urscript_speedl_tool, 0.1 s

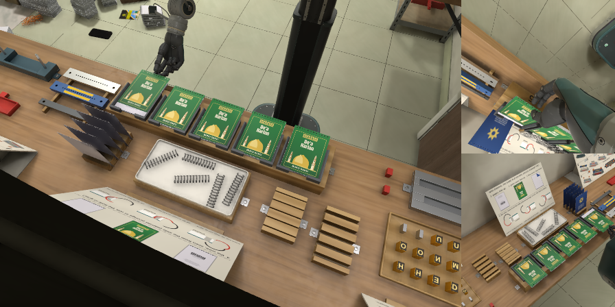R -241 750 744, -38 8 -92, 3 100 7, 10, tips 15 35 124, 24 59 125, 7 59 125, -10 40 63, -22 39 59. Base. Camera 817, 1 87 49, 100 -1 0

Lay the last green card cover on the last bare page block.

speedl(in_tool([0.006, -0.015, -0.003, -0.65, 0.00, -0.06]), a=5)
rq_move(226)
set_thumb([0.000, 0.000, 0.000])
set_index([0.000, 0.000, 0.000])
set_middle([0.000, 0.000, 0.000])
set_ring([0.000, 0.000, 0.000])
set_little([0.000, 0.000, 0.000])
set_base([0.000, 0.000, 0.00])
